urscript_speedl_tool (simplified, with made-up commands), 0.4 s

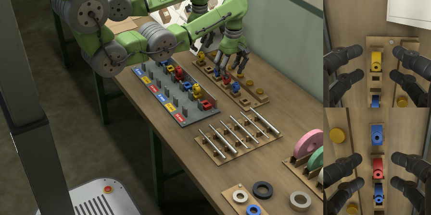R 209 908 1253, 0 100 0, -88 0 -47, 36, tips 18 -26 146, 18 26 147, -18 26 147, -18 -26 147. L 108 909 1439, 0 100 0, 88 0 48, 37, tips 18 27 146, 18 -26 147, -18 -26 146, -18 26 147. Base. Camera 1001, -3 65 76, 100 4 0

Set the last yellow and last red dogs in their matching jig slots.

right: speedl(in_tool([-0.002, 0.002, 0.056, 0.00, 0.00, -0.02]), a=5)
right: rq_move(214)
right: set_thumb([0.000, 0.014, 0.000])
right: set_index([0.000, -0.016, 0.000])
right: set_middle([0.000, -0.016, 0.000])
right: set_ring([0.000, 0.015, 0.000])
left: speedl(in_tool([0.001, -0.001, 0.053, 0.00, 0.00, 0.00]), a=5)
left: rq_move(211)
left: set_thumb([0.000, -0.013, 0.002])
left: set_index([0.000, 0.015, 0.000])
left: set_middle([0.000, 0.014, 0.000])
left: set_ring([0.000, -0.019, 0.000])
set_base([0.000, 0.000, 0.000])
